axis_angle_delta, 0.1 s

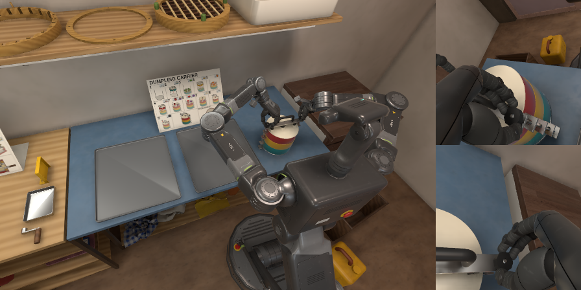R 434 -210 197, 0 1 -100, 88 -47 -1, 18, tips 13 30 124, 25 63 125, 6 62 125, -10 43 56, -22 41 51. L 435 -12 198, 0 0 -100, 62 79 0, 19, tips 15 -30 124, 23 -64 125, 6 -62 125, -10 -42 56, -22 -41 51. Base. Camera -224 500 985, 59 -22 -78, -30 -95 5

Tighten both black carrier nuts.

right position: 0.0 0.0 0.1; rotation: -0.04 0.01 -1.00 21.5; gripper: 0.3; thumb: 0.4 1.6 -0.5; index: -0.2 -1.0 -0.3; middle: 0.0 -0.5 -0.2; ring: 0.0 0.0 0.0; little: 0.1 -0.1 0.1
left position: 0.0 0.0 0.1; rotation: 0.00 0.00 -1.00 21.5; gripper: 0.3; thumb: 0.2 -1.1 -0.3; index: 0.0 0.6 -0.2; middle: 0.0 0.5 -0.2; ring: 0.0 0.0 0.0; little: 0.0 0.0 0.0
base: 0.0 0.0 0.0
